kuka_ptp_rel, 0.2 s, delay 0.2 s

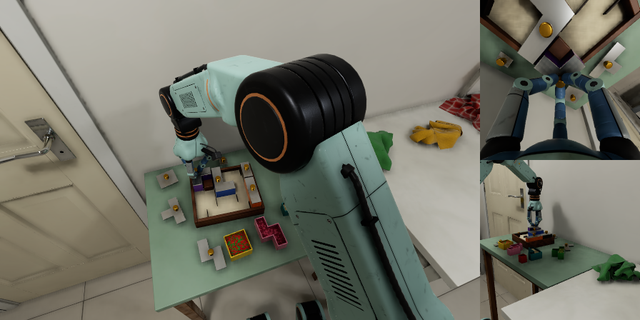R joints -23 32 80 -3 58 -80, 504 230 85, -2 2 -100, -25 97 2, 8, tips 0 -11 145, 10 6 146, -12 7 146. Torso joints 192. Base. Camera 53 193 638, 63 -15 -76, -22 -97 0

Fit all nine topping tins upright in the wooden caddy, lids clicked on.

PTP_REL {A1 0.02, A2 0.20, A3 -0.08, A4 0.00, A5 -0.11, A6 -0.01}
GRIP(14.5)
SET_thumb({thumb_x 0.0, thumb_y -12.7, thumb_z 10.7})
SET_index({index_x 14.2, index_y 8.9, index_z 18.2})
SET_middle({middle_x -14.8, middle_y 8.7, middle_z 18.3})
